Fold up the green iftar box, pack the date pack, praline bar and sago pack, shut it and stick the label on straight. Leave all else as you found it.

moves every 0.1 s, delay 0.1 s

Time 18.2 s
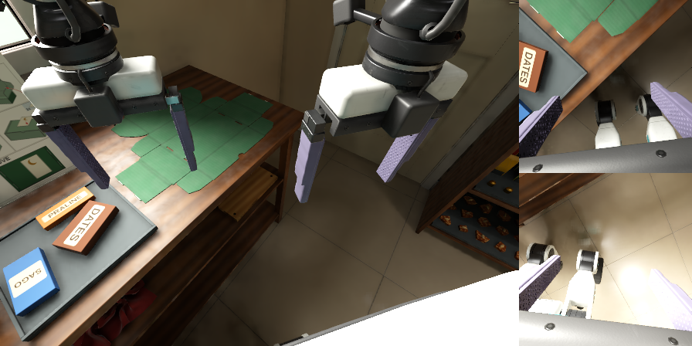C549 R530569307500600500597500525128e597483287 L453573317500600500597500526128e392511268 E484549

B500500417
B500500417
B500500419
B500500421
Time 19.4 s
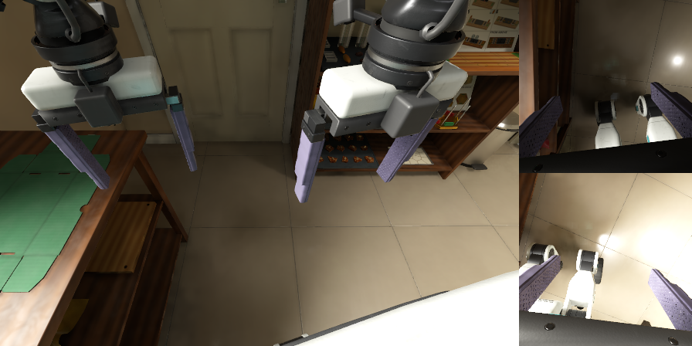C549 R530569307500600500597500525128e598483286 L453573317500600500597500526128e393511270 E484549

L499500499 B500500468
B500500475
B500500483
R499500500 L499500500 B500500491
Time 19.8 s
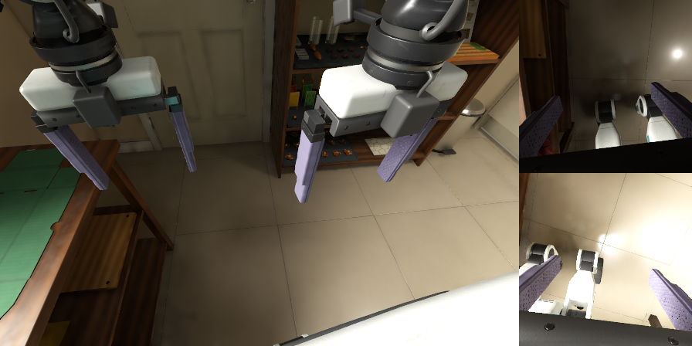C549 R530569307500600500597500526128e599483285 L453573317500600500597500526128e393511271 E484549

B502500498
B508500500
B517500500
B527500500
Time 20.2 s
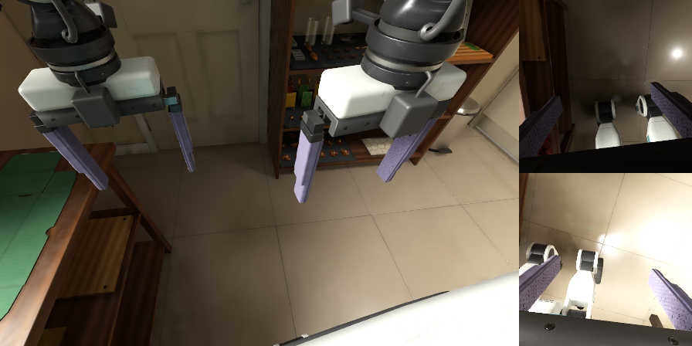C549 R530569307500600500597500526128e599482284 L453573317500600500597500526128e393511271 E484549

B536500501
B544500501
B550500500
R500500501 B556500500
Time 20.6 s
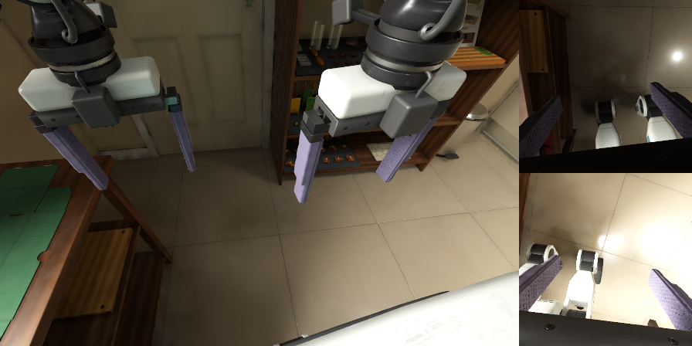C549 R530569307500600500597500526128e600482281 L453573317500600500597500526128e394511269 E484549

B561500500
B565500500
B567500501
B569500501
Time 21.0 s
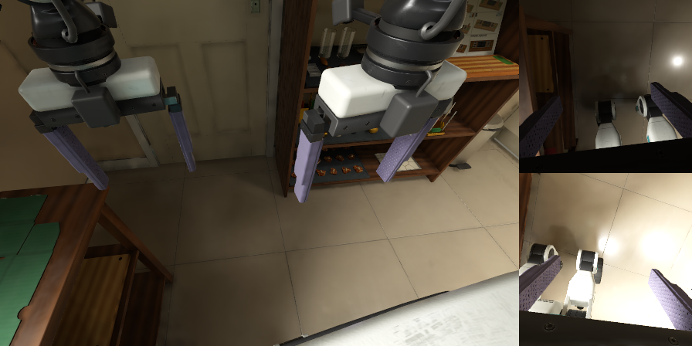C549 R530569307500600500597500526128e600482280 L453573317500600500597500526128e394511268 E484549

B569500501
B568500500
B565500500
B562500500
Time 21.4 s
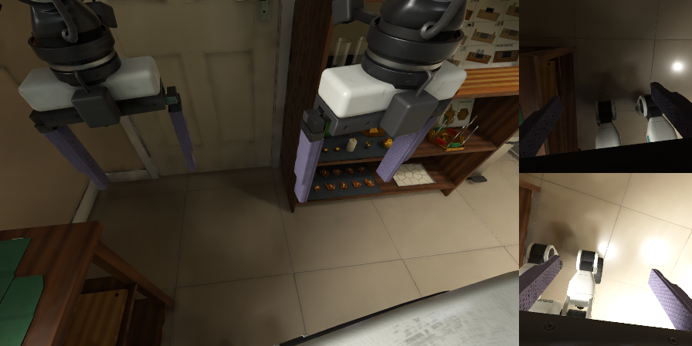C549 R530569307500600500597500525128e600482280 L453573317500600500597500526128e394511268 E484550

B557500501
B551500501
B545500500
B537500500
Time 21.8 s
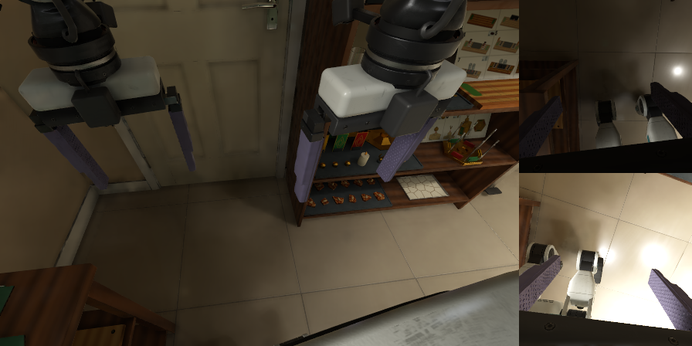C549 R530569307500600500597500525128e600482281 L453573317500600500597500526128e394511269 E484550

B529500500
B520500500
B511500500
B503500502
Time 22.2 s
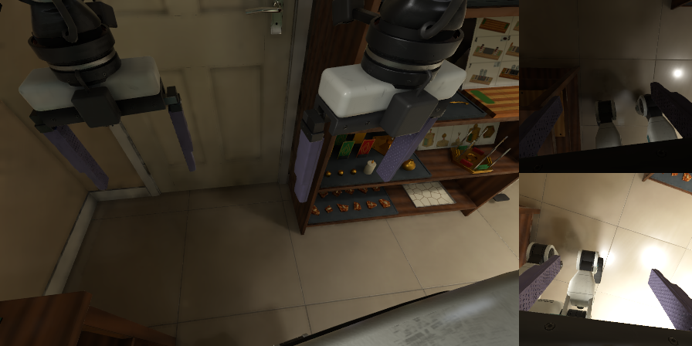C549 R530569307500600500597500525128e599482283 L453573317500600500597500526128e393511271 E484550

B500500506
B500500513
B500500521
B500500529
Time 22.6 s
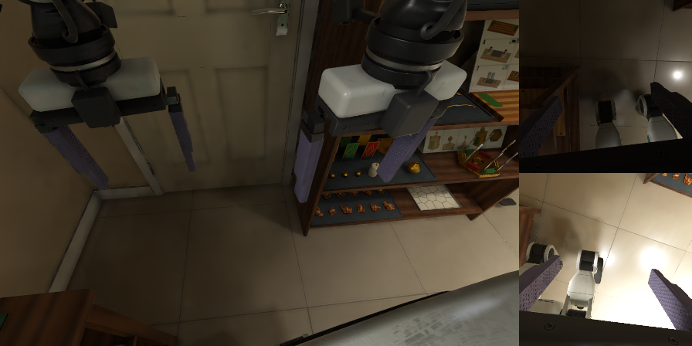C549 R530569307500600500597500526128e600482283 L453573317500600500597500526128e393511272 E484549

R499500500 B500500536
R499500500 B501500542
L499500500 B501500549
B500500555
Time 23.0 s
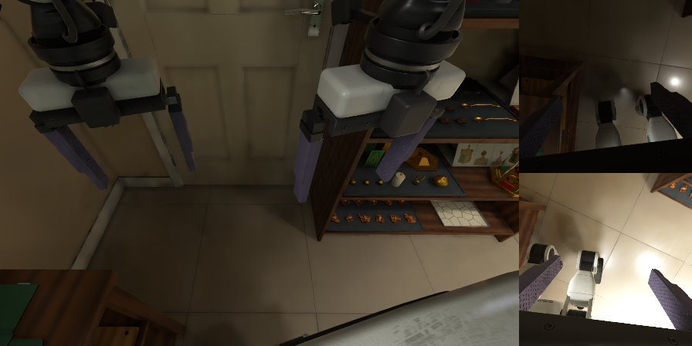C549 R530569307500600500597500526128e600482282 L453573317500600500597500526128e394511273 E484549

B500500560
B500500565
L500500500 B500500570
R499500500 B500500574
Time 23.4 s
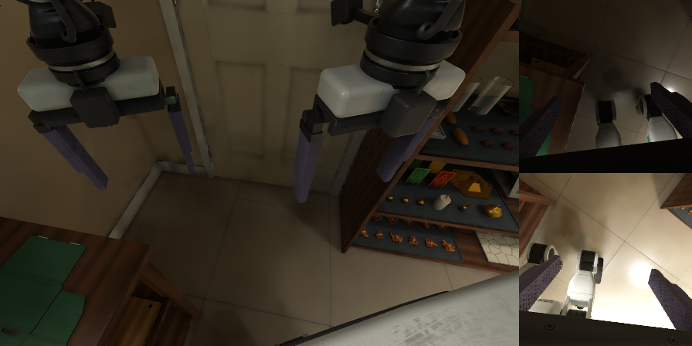C549 R530569307500600500597500526128e600482281 L453573317500600500597500526128e394511274 E484549

B500500577
B500500579
B500500581
B500500583
